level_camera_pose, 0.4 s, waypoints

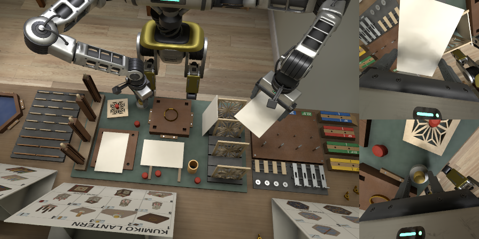R -137 882 532, 0 100 0, -64 0 77, 43. L 307 688 400, 0 100 0, -69 0 73, 103. Base. Camera 1746, 2 89 45, 100 -3 0
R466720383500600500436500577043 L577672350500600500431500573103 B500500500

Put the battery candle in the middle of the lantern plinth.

R466720383500600500436500576000 L577672350500600500431500573092
